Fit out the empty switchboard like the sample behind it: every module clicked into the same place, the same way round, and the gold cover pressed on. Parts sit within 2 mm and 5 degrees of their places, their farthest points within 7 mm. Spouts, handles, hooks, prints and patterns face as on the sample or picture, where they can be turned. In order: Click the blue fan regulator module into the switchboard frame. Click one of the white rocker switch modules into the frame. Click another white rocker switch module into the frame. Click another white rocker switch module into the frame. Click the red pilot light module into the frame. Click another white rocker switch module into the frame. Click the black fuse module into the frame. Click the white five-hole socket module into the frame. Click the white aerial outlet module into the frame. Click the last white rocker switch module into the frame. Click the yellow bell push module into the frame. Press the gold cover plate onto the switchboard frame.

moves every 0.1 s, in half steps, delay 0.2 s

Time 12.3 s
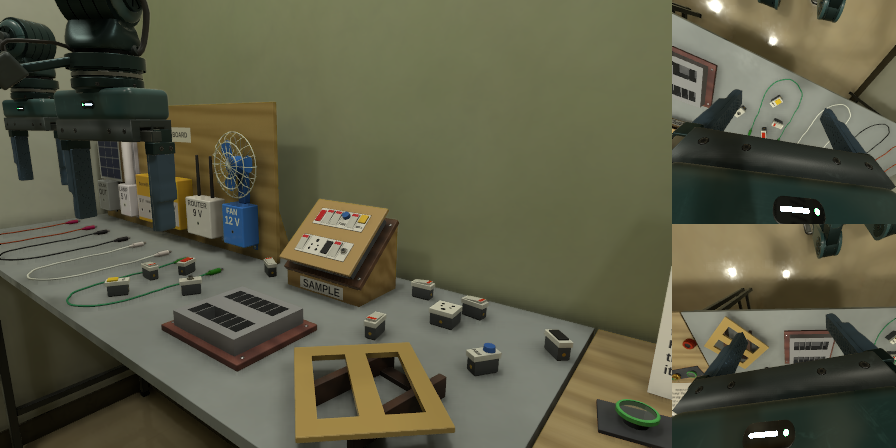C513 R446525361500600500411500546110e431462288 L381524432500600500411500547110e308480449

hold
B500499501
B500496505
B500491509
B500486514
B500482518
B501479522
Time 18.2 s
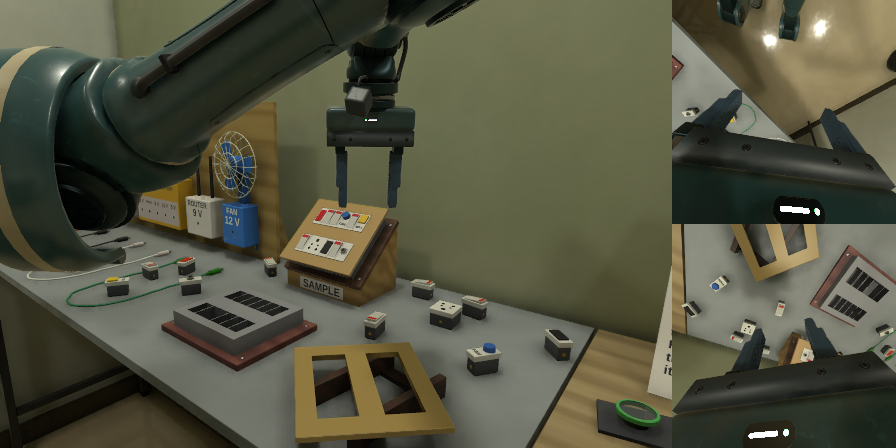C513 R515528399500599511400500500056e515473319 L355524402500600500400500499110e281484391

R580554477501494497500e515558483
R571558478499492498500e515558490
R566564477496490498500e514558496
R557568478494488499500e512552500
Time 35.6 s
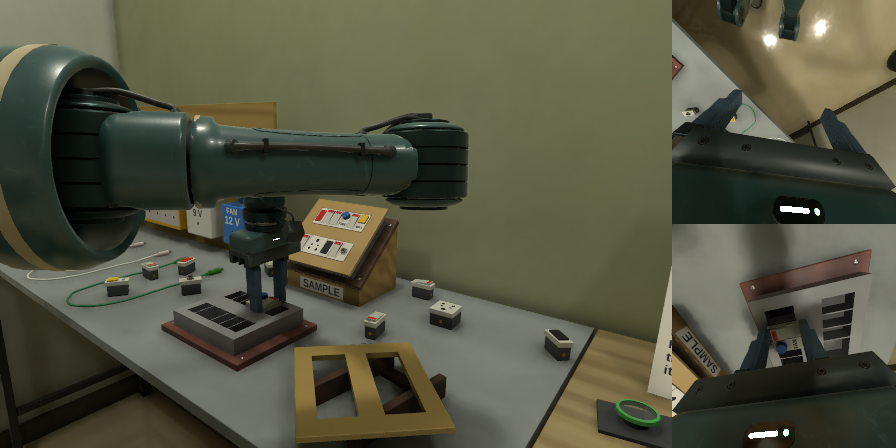C513 R474573419501600501436501423041e524511363 L355524402500600500400500499110e281484391

R501520494
R500500500
R500496500
hold
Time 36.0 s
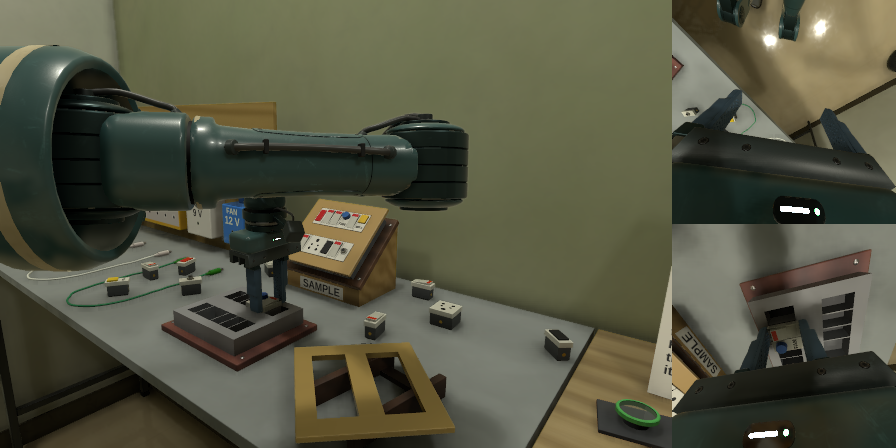C513 R474573419501600501436501423041e524511363 L355524402500600500400500499110e281484391

hold
R500496500
R500500500500500500500
hold
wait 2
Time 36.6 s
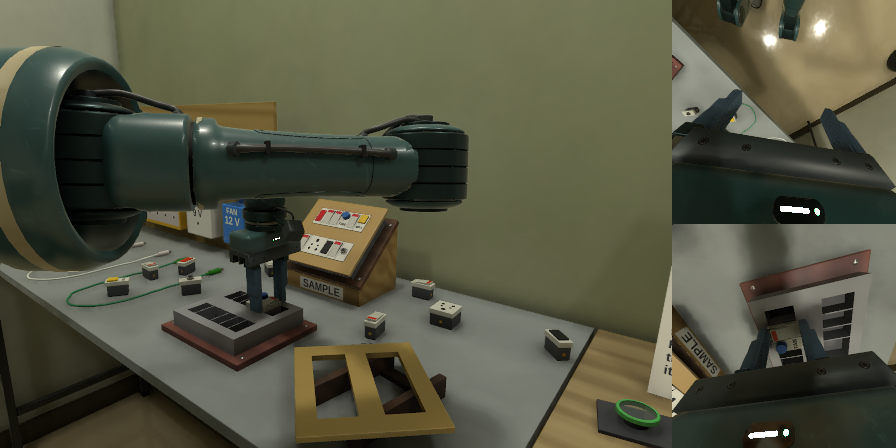C513 R474573419501600500436501423041e524511363 L355524402500600500400500499110e281484391

R500500500500500500510
R500500500500500500508
hold
hold
R500500500500500500507
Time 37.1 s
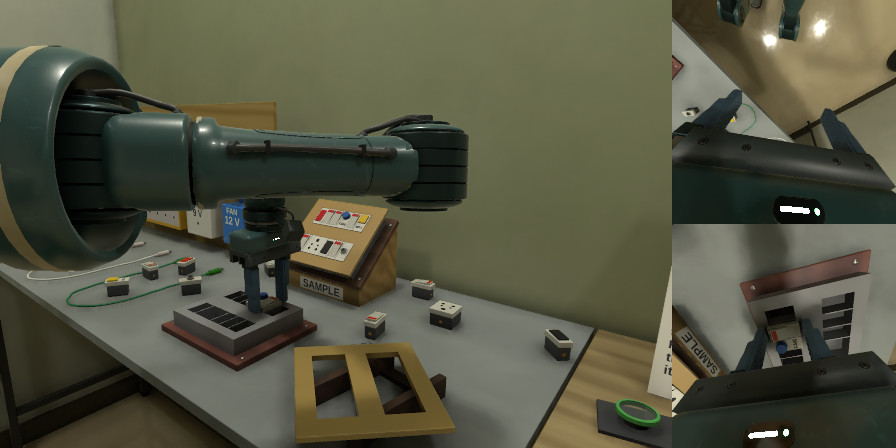C513 R474573419501600500436501423049e524511363 L355524402500600500400500499110e281484391

R509486499498502501500
R521468496497506499500
R546462494497520499500
R571468492500532500500
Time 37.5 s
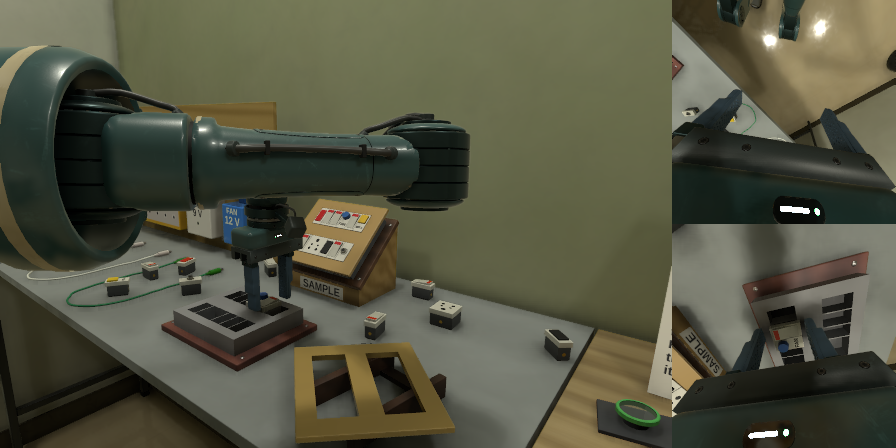C513 R475572419501600500436500423056e524510363 L355524402500600500400500499110e281484391

R589474495500542500500
R602482499500552500500
R606490510500556500500
R606494520500556500500
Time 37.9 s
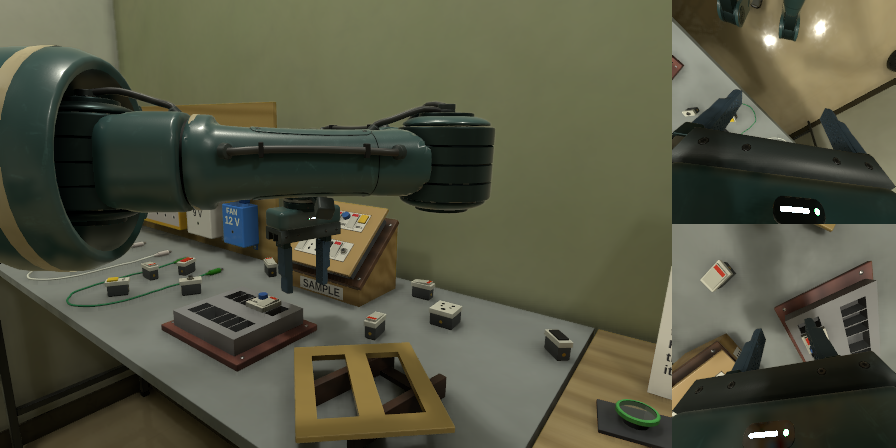C513 R492564418500600499417499444056e526508353 L355524402500600500400500499110e281484391

R602496532502556499500
R599498543502556499500
R592502555499554498500
R586504563499554498500
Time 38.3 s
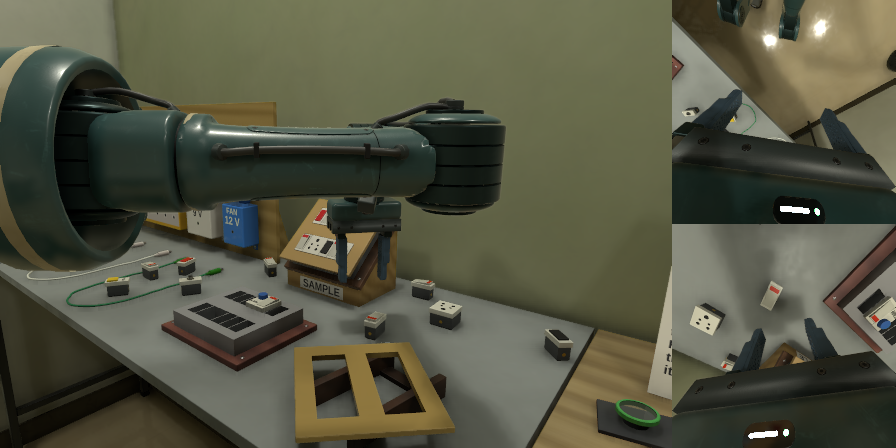C513 R513563421499600499402499479056e527508348 L355524402500600500400500499110e281484391

R578508576502556499500
R570510583502556499500e478504588
R559514581501552497500e469502592
R549516576501546497500e460504597
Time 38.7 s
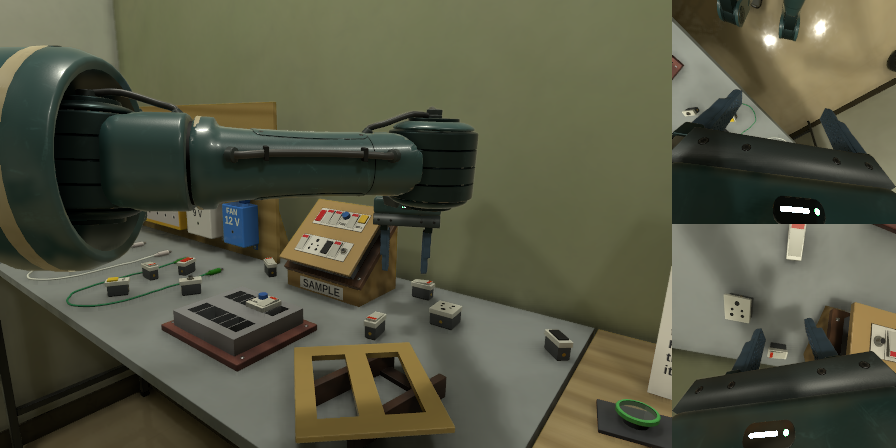C513 R532563435499600499402499521056e525509360 L355524402500600500400500499110e281484391

R533522559501534497500
R519528540501522497500
R509520521501510497500
hold
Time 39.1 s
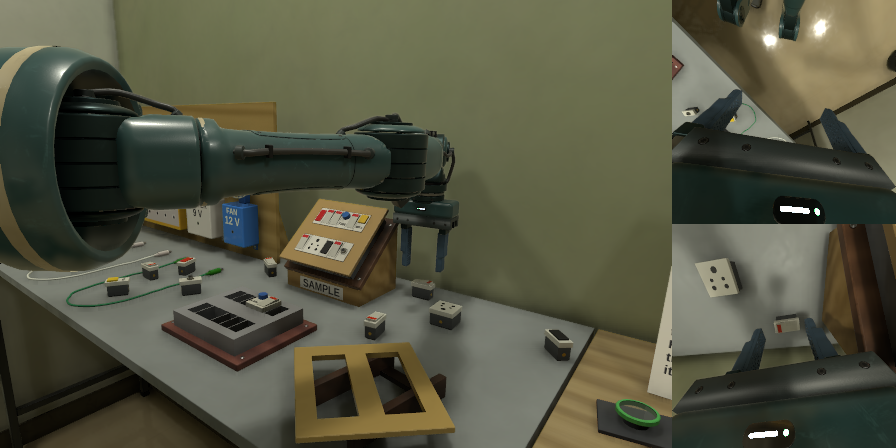C513 R543568451499600499416500555056e517510380 L355524402500600500400500499110e281484391

R499500503502500499500
hold
hold
hold
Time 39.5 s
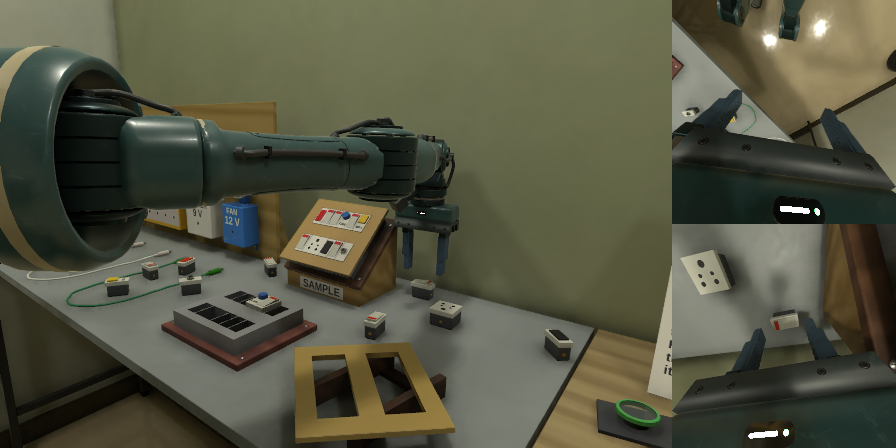C513 R544569452500600500418500557056e515511384 L355524402500600500400500499110e281484391

hold
R500520504500502500500
R502538506500504500500
R500538504
R501526502500502500460
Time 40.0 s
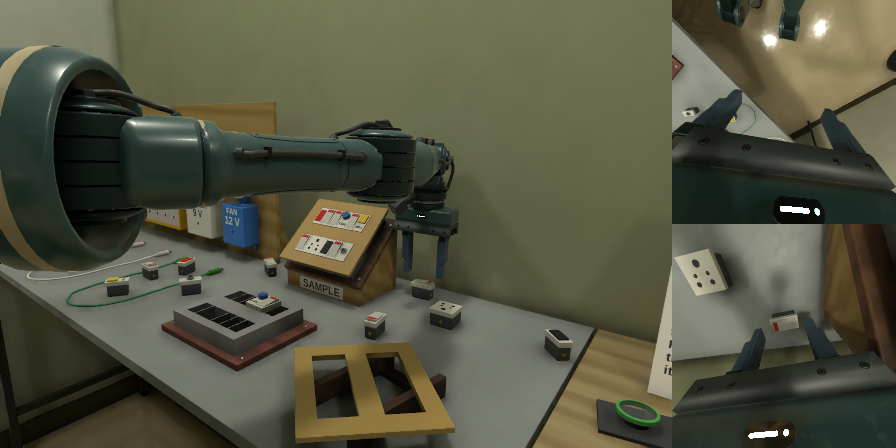C513 R544572453500600500419500558056e514512384 L355524402500600500400500499110e281484391

R500512500500500500460
R500504500500500500460
R500500500500500500460
R500500500500500500490
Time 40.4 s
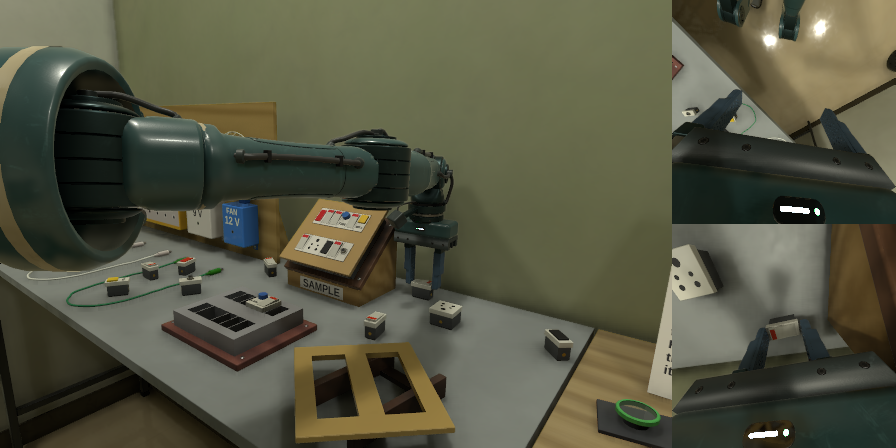C513 R544577453500600500419500559042e513515386 L355524402500600500400500499110e281484391

R498500501500500500490
R500496500500500500490
R498480497
R494462487
R488448467500496500500
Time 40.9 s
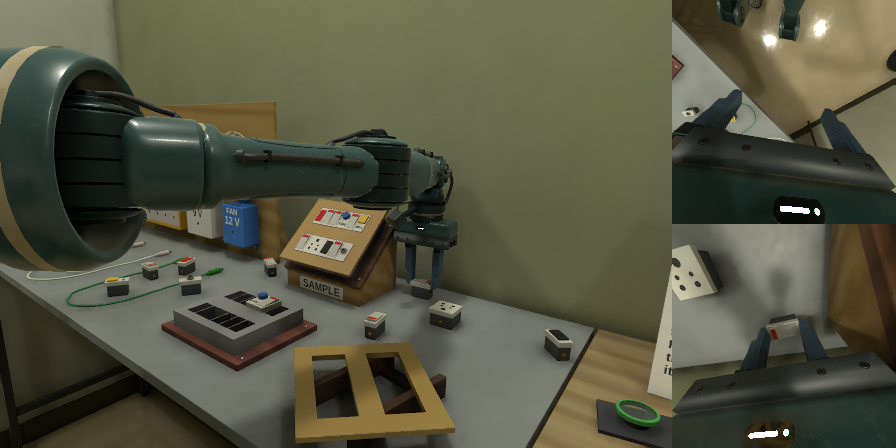C513 R544577453500600500419500559041e513515386 L355524402500600500400500499110e281484391

R478444448500492500500
R466450429500482500500
R457460418498470501500
R448470415498460501500
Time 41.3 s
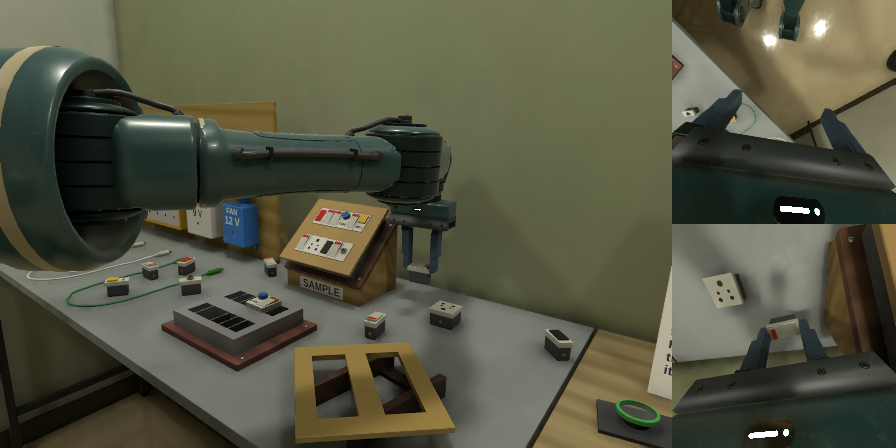C513 R541567447500600500417500556041e520511375 L355524402500600500400500499110e281484391

R439476416498452501500
R430484424498450501500
R422490431498450501500
R414494444498450501500
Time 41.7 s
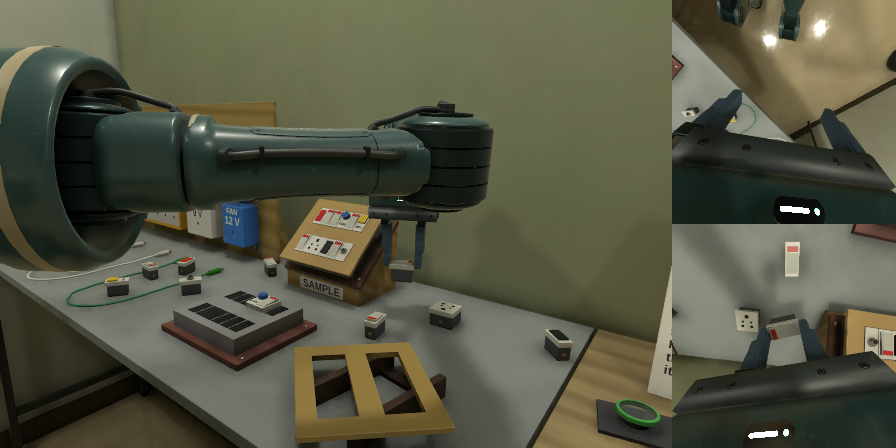C513 R530559429501600500405501530041e526508354 L355524402500600500400500499110e281484391

R407498455499450503500
R399502472498450504500
R396504486498450501500
R397504502498450501500
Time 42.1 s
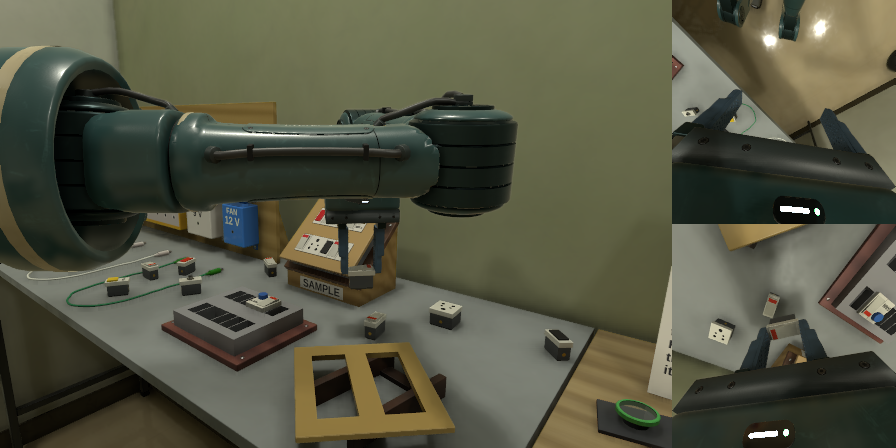C513 R509558415501600501401501488041e527507343 L355524402500600500400500499110e281484391

R397506514498450501500
R399508524498450501500e489504579 Le500500500
R403510534501452502500e483502587
R412512537501456502500e478504583
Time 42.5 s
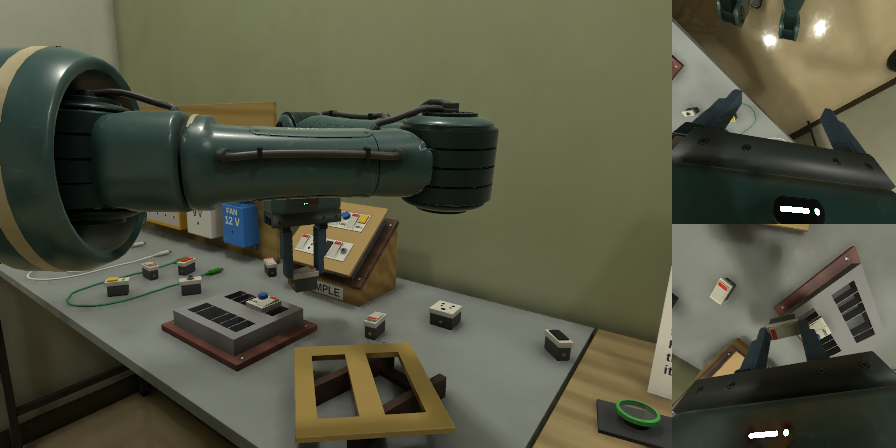C513 R486559417500600499412500452041e526508352 L355524402500600500400500499110e281484391

R427518535500460500500e475506576
R446522527500470500500
R467522519501482502500
R487514509501492502500
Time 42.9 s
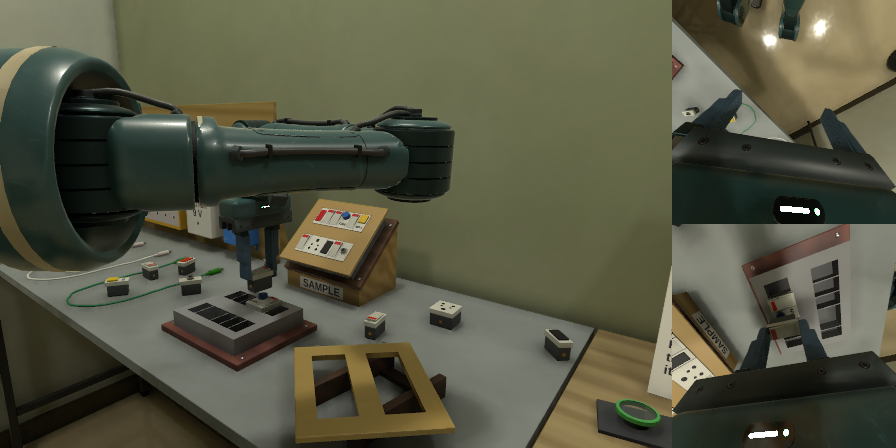C513 R470561424501600500430500428041e522509370 L355524402500600500400500499110e281484391

hold
hold
hold
hold
hold
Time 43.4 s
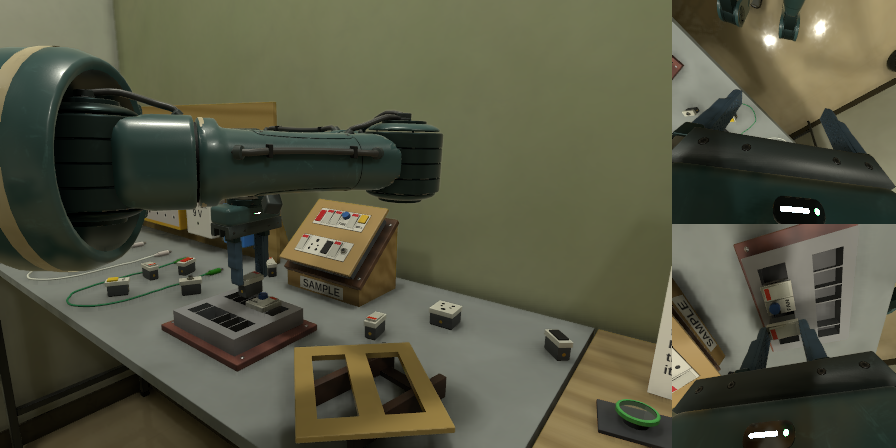C513 R465565426500600500437500423041e520510375 L355524402500600500400500499110e281484391

hold
R500508500499500498500
R502516499
R502518499
R502516499
R500516500
R500514500
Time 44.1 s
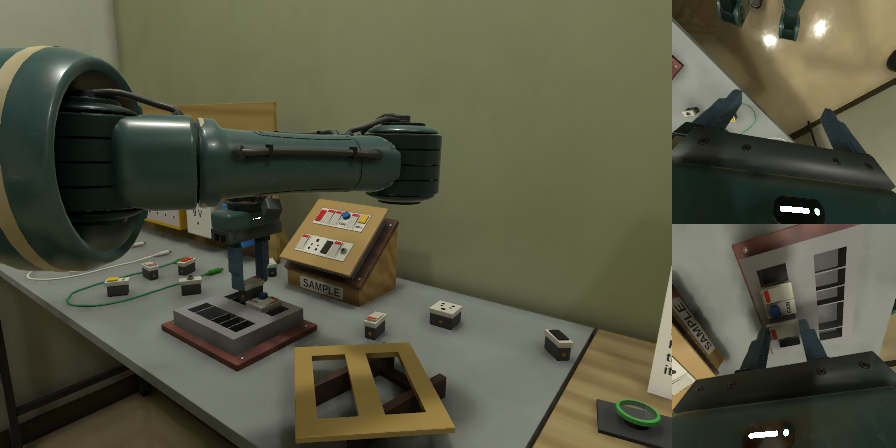C513 R466567426501600499437500423041e520511375 L355524402500600500400500499110e281484391

R500510500
hold
hold
R502514499
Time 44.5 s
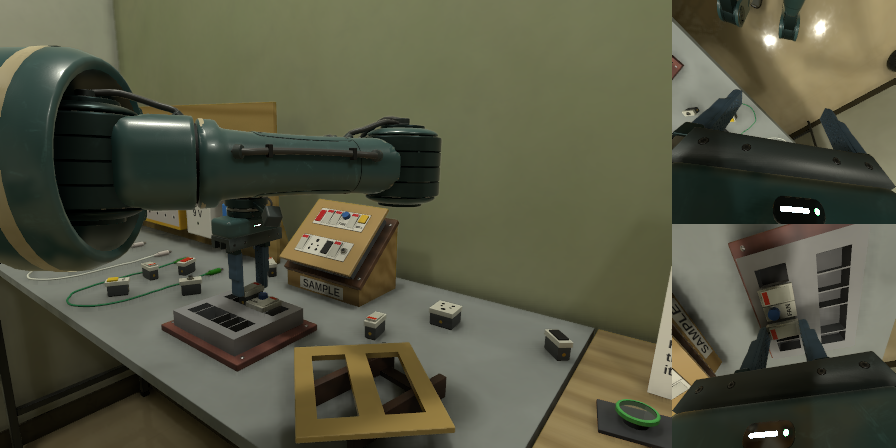C513 R466570426501600500436500423041e520512375 L355524402500600500400500499110e281484391

R501526497
R501534497
R501534494
R502540492
R503548491
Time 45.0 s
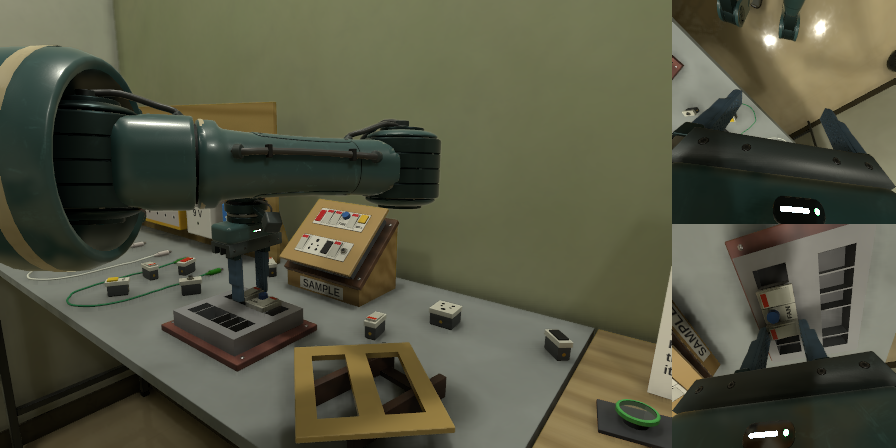C513 R466572426501600500436501423041e520512375 L355524402500600500400500499110e281484391

R502546489
R502540489
R501520494
R500500500
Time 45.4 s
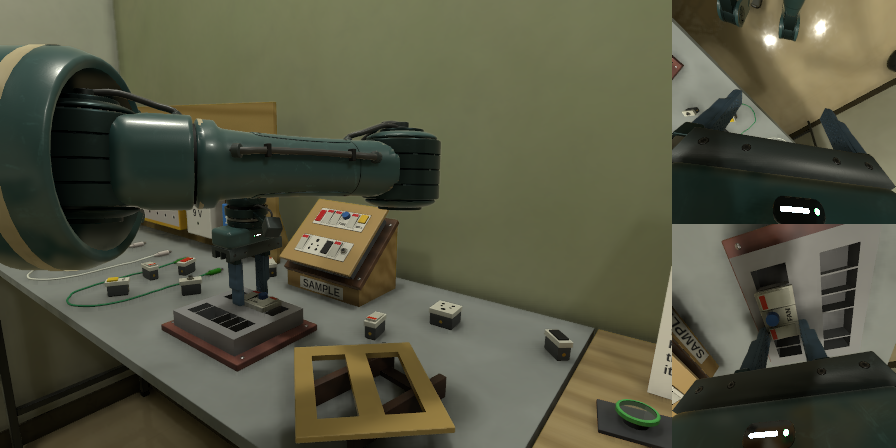C513 R466573426500600501436501423041e520513374 L355524402500600500400500499110e281484391

R500496500
hold
R500494500
hold
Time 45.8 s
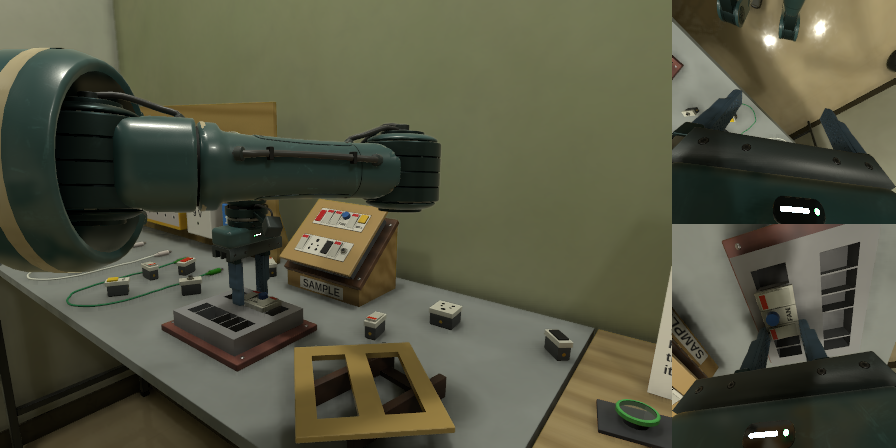C513 R466573426501600500436500423041e519513375 L355524402500600500400500499110e281484391

R500500500500500500500
hold
hold
hold
R500500500500500500510
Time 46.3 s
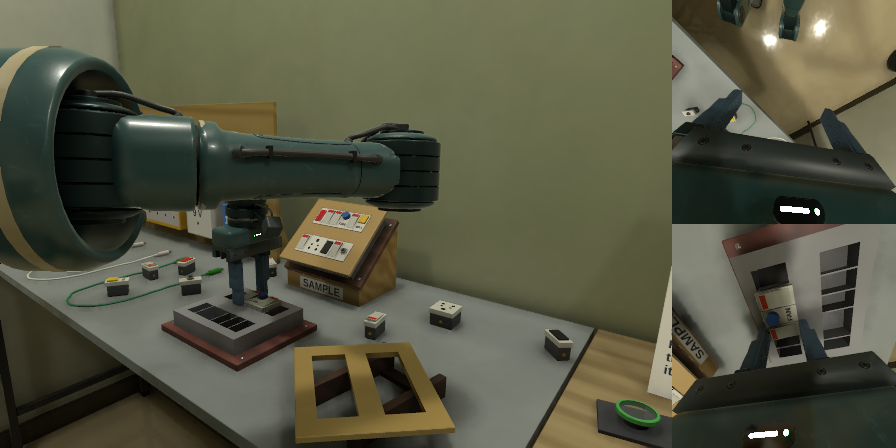C513 R466573426501600500436500423041e519513375 L355524402500600500400500499110e281484391

R500500500500500500508
hold
hold
R500498500500500500507
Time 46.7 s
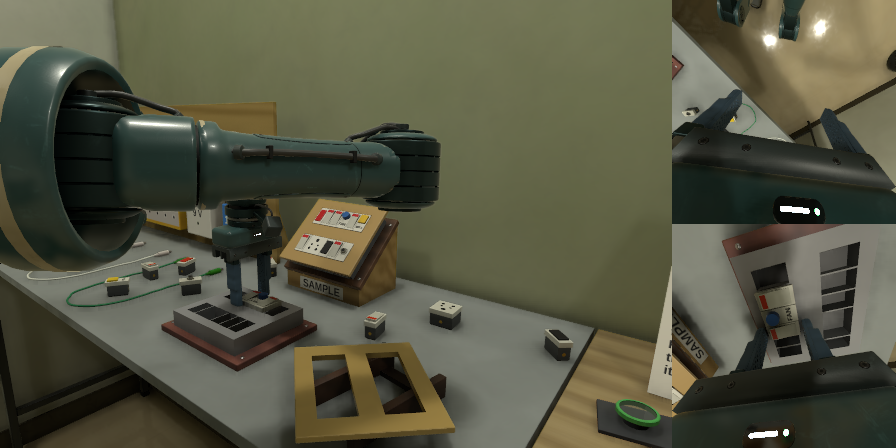C513 R466573426501600500436500423049e519513375 L355524402500600500400500499110e281484391

R499484506499496498500
R500464514498492497500
R502458539495482492500
R502462565491468487500
R499472587489456483500
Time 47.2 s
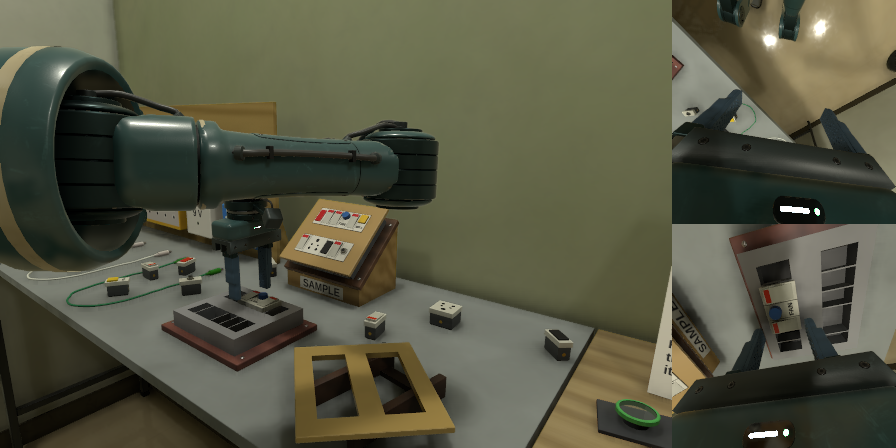C513 R466569428502600499439500421056e519512376 L355524402500600500400500499110e281484391

R499482598490450478500
R502492603493446474500
R503498608495444474500e425484572
R500502612500444474500e424484563
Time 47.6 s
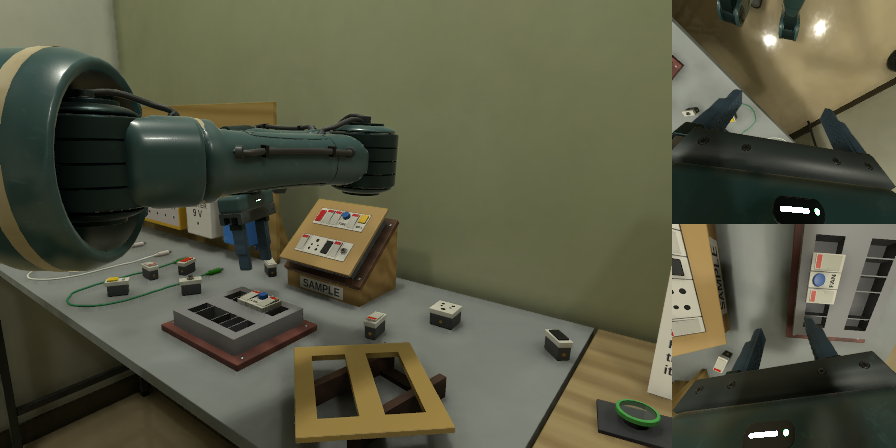C513 R466563443512599494461499408056e507510393 L355524402500600500400500499110e281484391

R500504612502444473500e425492553
R502510603505448475500e433498543
R501518594508452478500e444500531
R499524569506462484500e460508519
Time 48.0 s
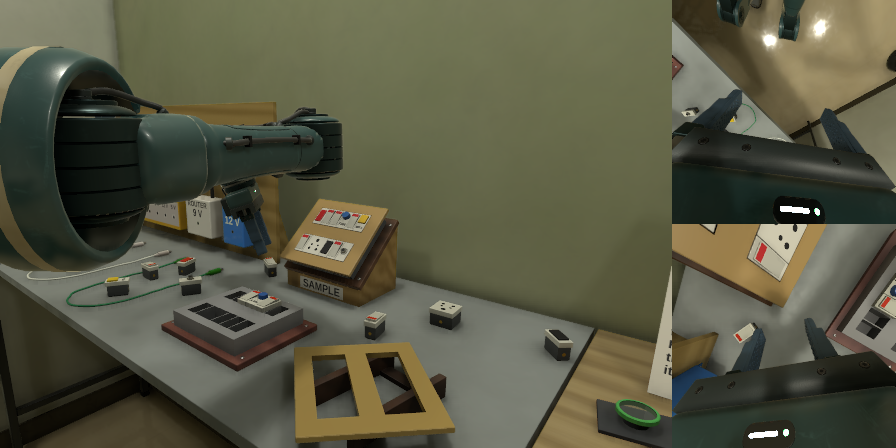C513 R466563469535594502507499400056e490508408 L355524402500600500400500499110e281484391

R501528542505476490500
R501524521503488493500
hold
R501500502502498499500
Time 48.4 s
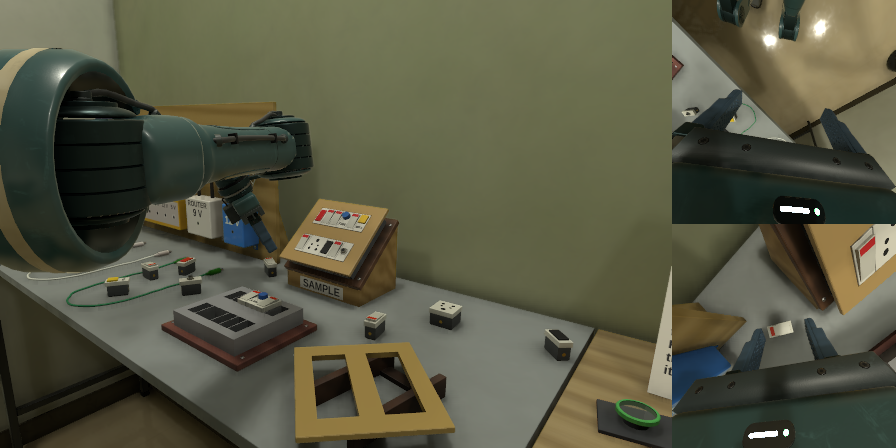C513 R466567485544588516535499406056e481509413 L355524402500600500400500499110e281484391

hold
R500500500
hold
hold
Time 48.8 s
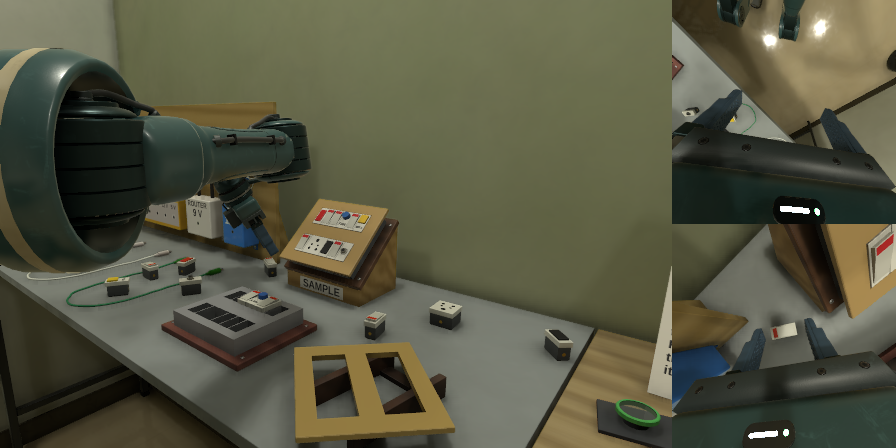C513 R466568486545588517537499407056e480510413 L355524402500600500400500499110e281484391

R499520506
R498538508501498502500
R499538506
R498526501500498500460
R498514501500500500460
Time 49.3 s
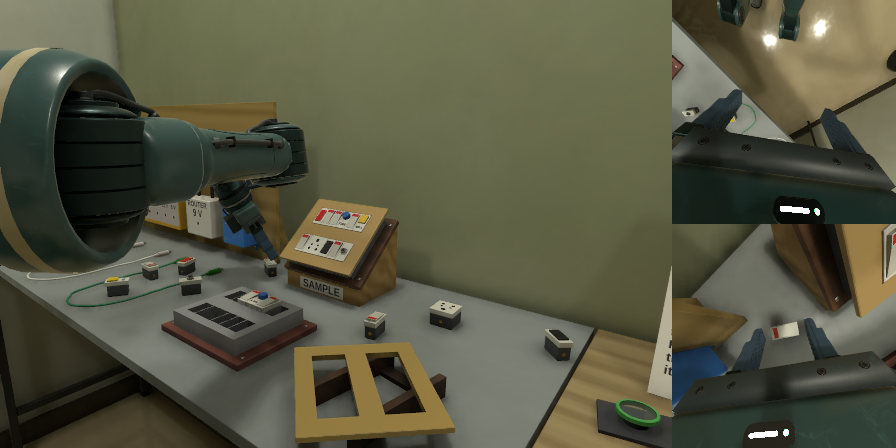C513 R466571486545588517537500407056e479512413 L355524402500600500400500499110e281484391

R500504500500500500460
R502500499500500500460
R502496499500500500490
R501480497500504500490
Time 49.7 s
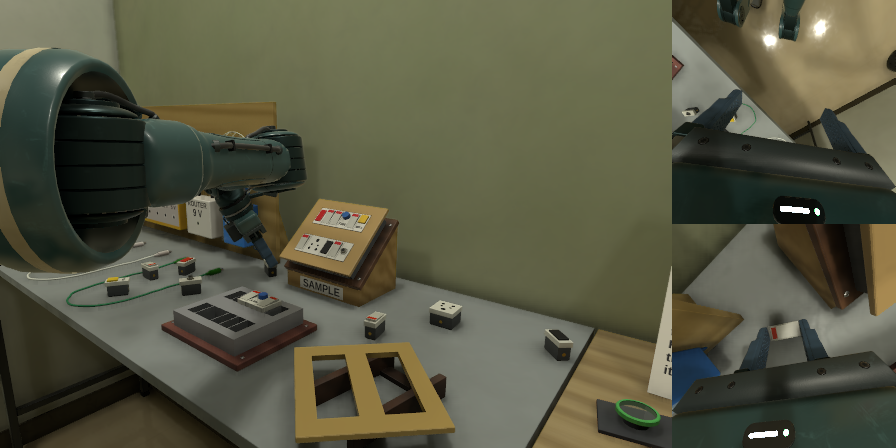C513 R466576487544588518538500407042e479514413 L355524402500600500400500499110e281484391

R499460491500510500490
R499446469500522500500
R499440443500534500500
R497450418500546500500e529474486 Le500498500
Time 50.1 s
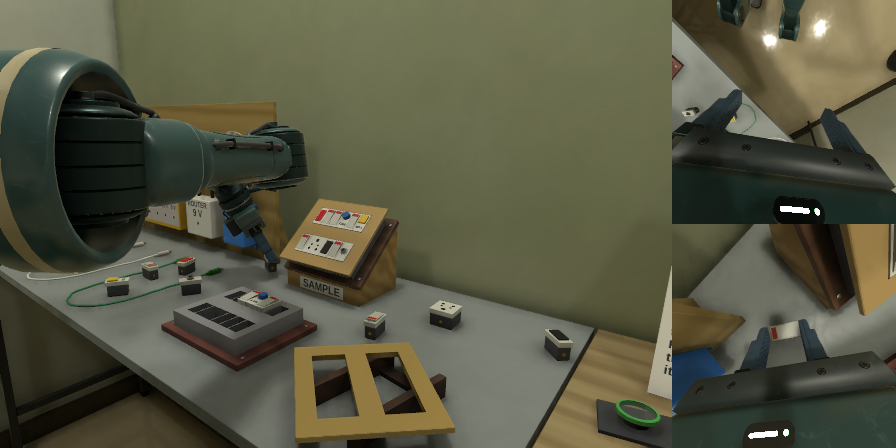C513 R466572486545588516534500406041e479512413 L355524402500600500400500499110e281484391

R497464402500554500500e531476485
R497480392497558499500e533476481
R496492386498558501500e535466477
R494500387498558501500e533460477
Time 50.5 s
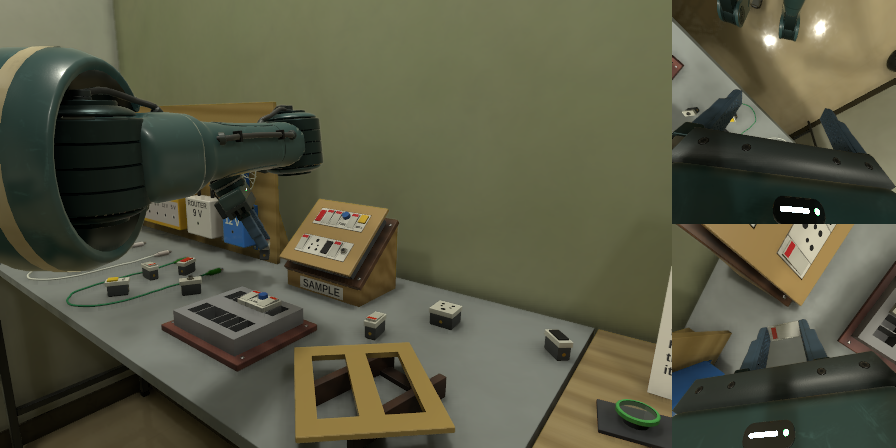C513 R465561470548588502503501400041e486506410 L355524402500600500400500499110e281484391

R492502388497558499500e530460476
R494506394497554499500e529462474
R494512409497548502500e529478474
R494516432497536502500
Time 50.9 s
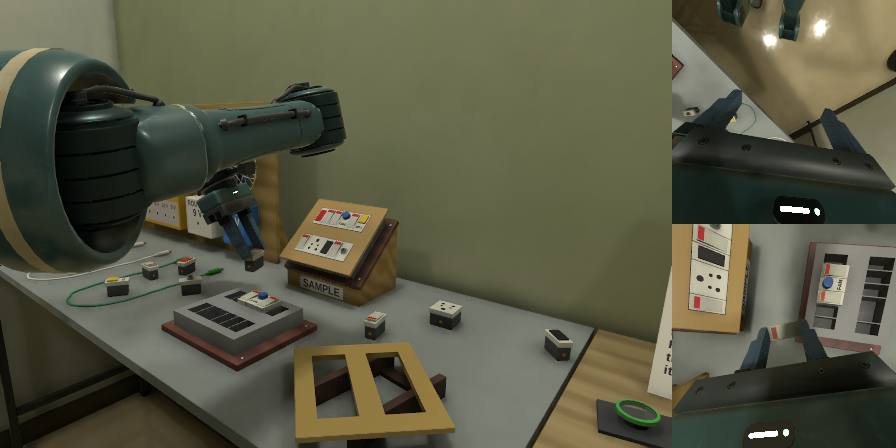C513 R464560445545588482461501408041e493498405 L355524402500600500400500499110e281484391

R495518456498522501500
R498514478500512500500
hold
hold
